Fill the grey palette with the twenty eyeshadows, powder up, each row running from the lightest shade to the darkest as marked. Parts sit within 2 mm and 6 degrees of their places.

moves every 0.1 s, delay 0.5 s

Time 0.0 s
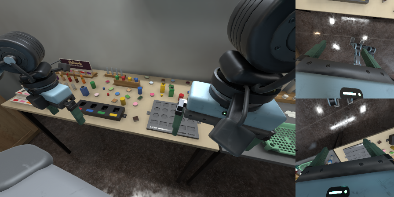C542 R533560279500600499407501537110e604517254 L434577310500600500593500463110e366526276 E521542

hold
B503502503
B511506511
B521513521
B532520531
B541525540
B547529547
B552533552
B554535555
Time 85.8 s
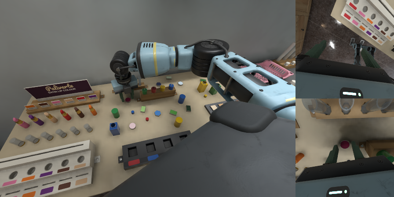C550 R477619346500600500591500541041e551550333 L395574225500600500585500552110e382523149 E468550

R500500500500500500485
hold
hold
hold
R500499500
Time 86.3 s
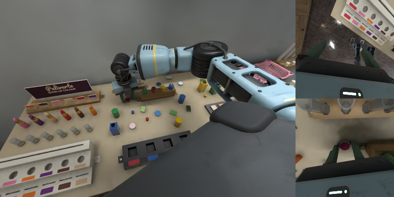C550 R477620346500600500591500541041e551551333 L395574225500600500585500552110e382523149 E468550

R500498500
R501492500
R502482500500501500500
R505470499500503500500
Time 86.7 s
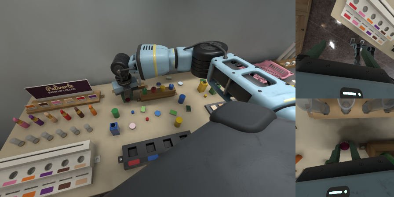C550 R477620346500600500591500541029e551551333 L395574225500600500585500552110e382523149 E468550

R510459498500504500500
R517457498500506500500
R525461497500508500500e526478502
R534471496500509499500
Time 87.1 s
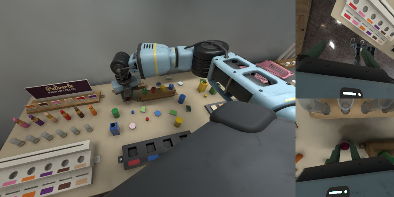C550 R477616346500600500591500541029e552549333 L395574225500600500585500552110e382523149 E468550

R543483494500508499500
R549493494499508500500
R553497494499509500500
R554499493500509500500
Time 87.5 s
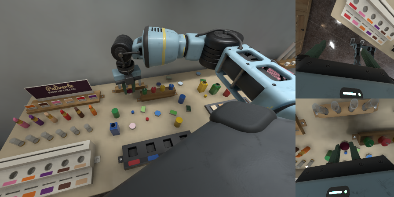C550 R484599345500600500595500533029e561540334 L395574225500600500585500552110e382523149 E468550

R553500493500508500500
R553501493499508499500
R554501494499509499500
R553501494500509500500
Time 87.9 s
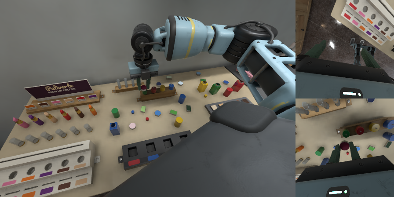C550 R504594342500600500598500520029e581538332 L395574225500600500585500552110e382523149 E468550

R553501493500509500500
R553501493500508499500
R553502494500508499500
R553504494500509500500
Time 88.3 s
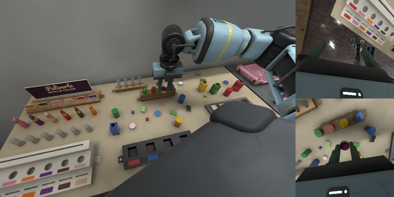C550 R527594339500600500600500507029e603539324 L395574225500600500585500552110e382523149 E468550

R553506494500509500500
R553508494500508500500
R553510494499508500500e528504455
R552511494499509499500e523506454 Le500500500
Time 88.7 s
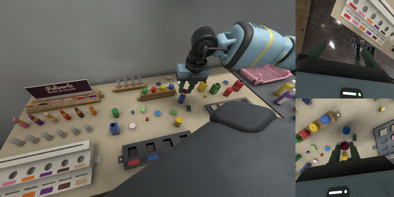C550 R550594336500600500600500495029e623541309 L395574225500600500585500552110e382523149 E468550

R552511494500509499500e520505455
R552511494500509500500e516504456
R552512493500509500500
R552512494500508500500
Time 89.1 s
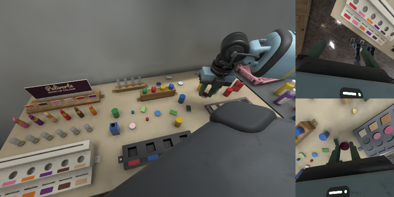C550 R573597332500600500598500482029e637541289 L395574225500600500585500552110e382523149 E468550

R552512494500508499500
R550511494500508499500e504502470
R544511495500508500500
R534510496500506500500
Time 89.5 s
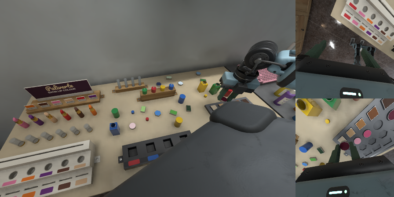C550 R596603329500600500595500469029e644544269 L395574225500600500585500552110e382523149 E468550

R521509497
R510508499501502499500
R504506500
R501504501500500500500
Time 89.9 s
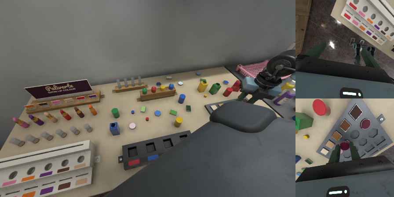C550 R617607327500600500591500458029e646544256 L395574225500600500585500552110e382523149 E468550

R500502500
hold
hold
hold
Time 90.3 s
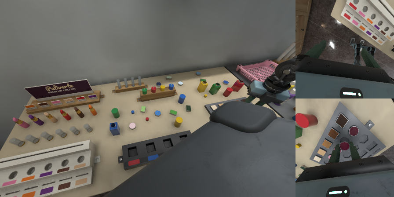C550 R623611326500600500589500454029e646544253 L395574225500600500585500552110e382523149 E468550

R500506500
R499511500
R499512501e500503502
R500511501e500505501
R500509500
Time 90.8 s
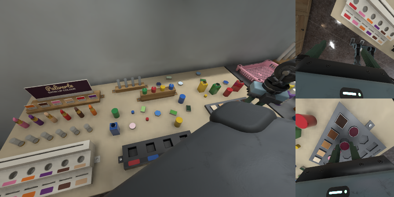C550 R623611326500600500589500455029e646544253 L395574225500600500585500552110e382523149 E468550

R500505500
R500503500
hold
hold
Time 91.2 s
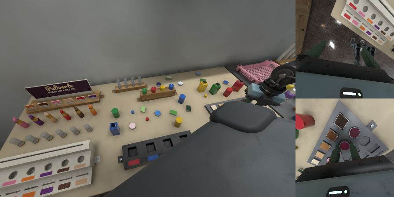C550 R623616326500600500589500455029e646545254 L395574225500600500585500552110e382523149 E468550

R500500500
hold
hold
hold
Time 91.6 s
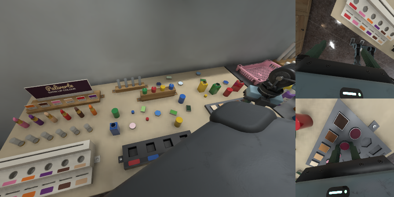C550 R623617326500600500589500455029e646545255 L395574225500600500585500552110e382523149 E468550

R500500501500500500505
hold
hold
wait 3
R500496500
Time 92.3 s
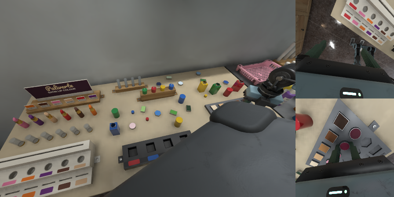C550 R623617326500600500589500455034e646545255 L395574225500600500585500552110e382523149 E468550

R499488502500501500500
R497478507500503500500
R493470515500505500500e499498513
R489467523500507500500e498501521
R486469531500509500500e496500531
R483475536499510500500e493499540
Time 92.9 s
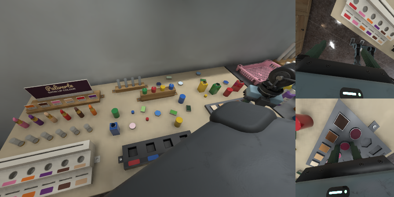C550 R623616326500600500589500455034e646544255 L395574225500600500585500552110e382523149 E468550

R481482541500511500500
R480489543500511500500
R479494544500511500500
R479496546500511500500
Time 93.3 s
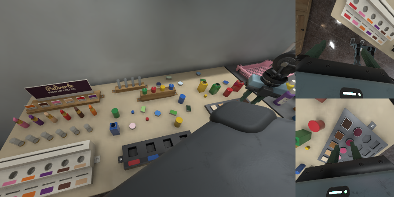C550 R619603334500600500585500447034e645544263 L395574225500600500585500552110e382523149 E468550

R478497546500511500500
R478498546500511500500
R479498546501511500500
R479497546501511500500
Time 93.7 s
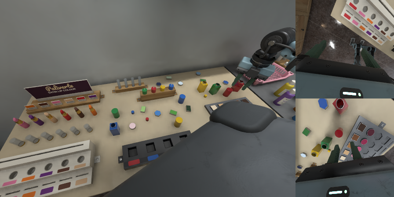C550 R611596352500600500575500434034e640542283 L395574225500600500585500552110e382523149 E468550

R479497546501510500500
R479499545500509500500e459496538
R481501543500507500500
R483502538501504500500
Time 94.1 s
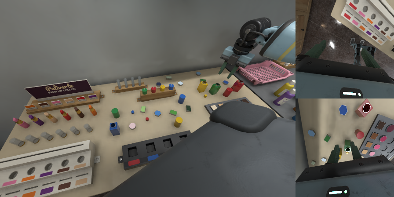C550 R602595372500600499563499422034e628541302 L395574225500600500585500552110e382523149 E468550

R488506527
R494506517
R498505508
hold
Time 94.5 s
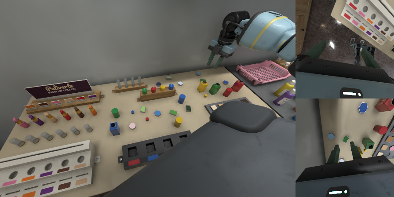C550 R593595391500600499551499414034e610540319 L395574225500600500585500552110e382523149 E468550

hold
hold
R501510500500499500506
R502520501500497500500
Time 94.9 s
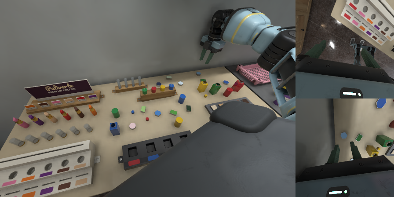C550 R589597401500600499549500413034e600540325 L395574225500600500585500552110e382523149 E468550

R502530501500497500500
R501535501500498500500
R500537501
R500532501
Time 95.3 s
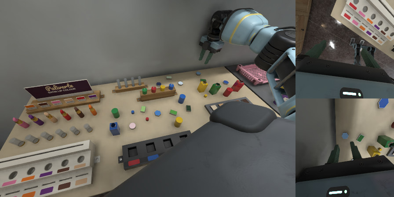C550 R589598402500600500550500413039e600541325 L395574225500600500585500552110e382523149 E468550

R500525500
R499517500
R499507501
R500503501
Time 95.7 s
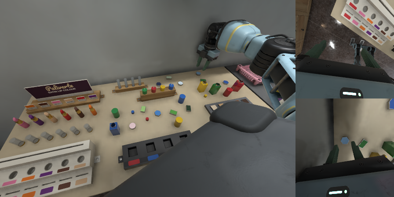C550 R589612402500600500553500415040e598547326 L395574225500600500585500552110e382523149 E468550

hold
hold
R500499500
R500496500
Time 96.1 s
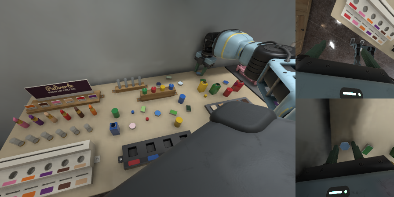C550 R589620402500600500553500415040e597550326 L395574225500600500585500552110e382523149 E468550

R500487500
R500475501
R500461501500499500500
R500453500
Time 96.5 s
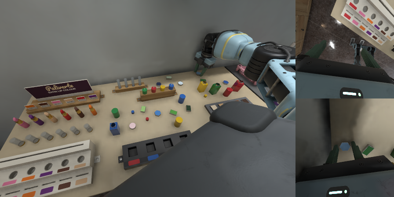C550 R589620402500600501553501415040e597550326 L395574225500600500585500552110e382523149 E468550

R500454500500497500500
R500463500499494499500
R499477500499489499500
R499489500500485500500
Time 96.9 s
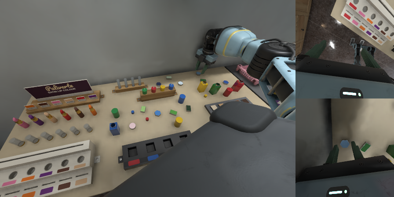C550 R589611402500600500553500415040e599546326 L395574225500600500585500552110e382523149 E468550

R499497500500483500500
R500502500500484500500
R499506500500488500500
R500508500500492500500
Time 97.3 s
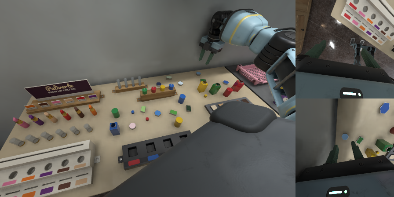C550 R589595402500600500561500420040e599541326 L395574225500600500585500552110e382523149 E468550

R500506500500496500500
R500503500
hold
hold
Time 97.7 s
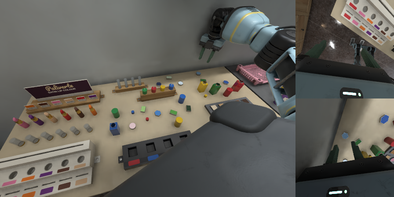C550 R589596402500600500577500436040e600541325 L395574225500600500585500552110e382523149 E468550

R500509500
R500520500500501500500
R500530501500502500500
R500534501
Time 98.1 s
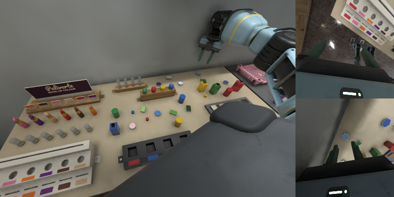C550 R589597402500600500579500439040e599541326 L395574225500600500585500552110e382523149 E468550

R500534500
R500531500
R500524500
R500516500
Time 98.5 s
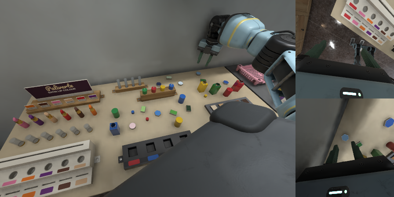C550 R589605402500600500578500437040e599544326 L395574225500600500585500552110e382523149 E468550

R501507500
hold
hold
R500500500500500500485
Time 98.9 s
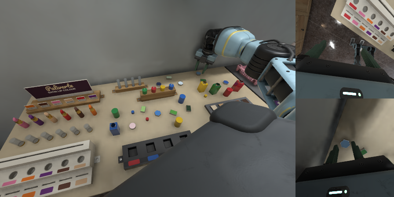C550 R589618402500600500578500437040e597550326 L395574225500600500585500552110e382523149 E468550

hold
hold
hold
hold
R500499500
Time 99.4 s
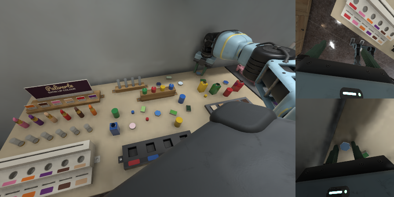C550 R589620402500600500578500437040e596551326 L395574225500600500585500552110e382523149 E468550

R500496500
R500487500e503490500
R500476500
R500463499
R500455497
R502457490
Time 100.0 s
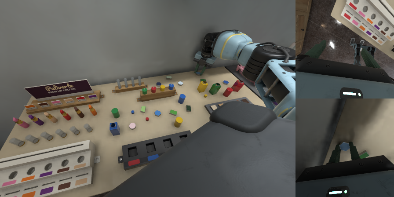C550 R589619402500600500578500437028e596550326 L395574225500600500585500552110e382523149 E468550

R503466481
R506479468500498500500
R507489458500497500500
R509496452499496500500
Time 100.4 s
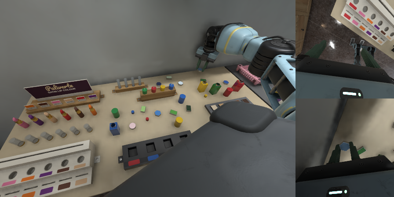C550 R589607402500600500578500437028e600543325 L395574225500600500585500552110e382523149 E468550

R509498448499494500500
R508500446499493500500
R508500446499493500500
R509501446499493500500
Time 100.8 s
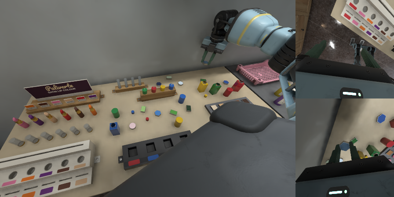C550 R591594391500600501579500439028e615540315 L395574225500600500585500552110e382523149 E468550

R509501446499493501500
R508504447499493501500
R508507448499493500500
R508513449499493500500
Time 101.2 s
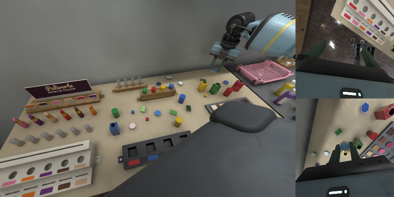C550 R594593369501600500584500445028e631541299 L395574225500600500585500552110e382523149 E468550

R508517450500493500500e514499454
R509520451500493500500e511501454
R508521452499493500500e509499454
R507521456499494500500e505499458
